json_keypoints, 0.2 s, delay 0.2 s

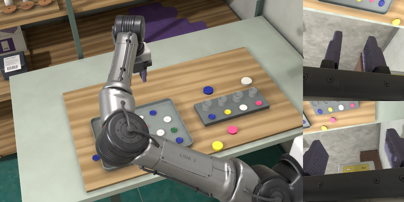R 583 -74 1286, 0 0 -100, 0 -100 0, 94. L 480 425 1171, 0 0 -100, 0 -100 0, 36. Base. Camera -375 621 1949, 68 -19 -71, -32 -95 -5
{"right": {"points": [582.7, -74.2, 1405.8, 582.8, -17.2, 1285.9, 582.8, -131.2, 1285.8]}, "left": {"points": [479.6, 424.6, 1291.4, 479.6, 396.6, 1171.4, 479.6, 452.7, 1171.4]}, "base": [0.0, 0.0, 0.000]}

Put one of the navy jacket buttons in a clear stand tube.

{"right": {"points": [581.4, -74.9, 1405.2, 581.4, -17.9, 1285.2, 581.4, -131.9, 1285.2]}, "left": {"points": [478.0, 424.0, 1290.5, 478.0, 395.9, 1170.5, 478.0, 452.0, 1170.5]}, "base": [27.7, -0.4, 0.000]}
